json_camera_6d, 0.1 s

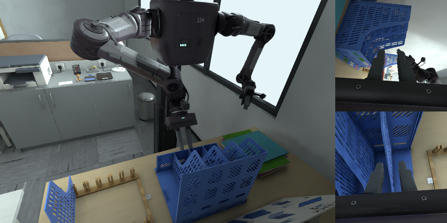R 70 132 662, 18 98 -11, -94 14 -31, 24. L 437 -33 963, -39 59 -71, -2 -77 -63, 20. Base. Camera 728, 4 -85 -53
{"right": {"position": [0.070, 0.132, 0.662], "rotation": [0.283, -0.158, -0.946, -0.942, 0.140, -0.305], "gripper": 0.024}, "left": {"position": [0.437, -0.033, 0.963], "rotation": [0.919, 0.238, -0.313, -0.016, -0.773, -0.634], "gripper": 0.020}, "base": [0.000, 0.000, 0.000]}

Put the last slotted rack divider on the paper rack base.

{"right": {"position": [0.037, 0.127, 0.656], "rotation": [0.290, -0.135, -0.948, -0.942, 0.135, -0.307], "gripper": 0.027}, "left": {"position": [0.436, -0.033, 0.963], "rotation": [0.920, 0.237, -0.313, -0.017, -0.772, -0.635], "gripper": 0.020}, "base": [0.000, 0.000, 0.000]}
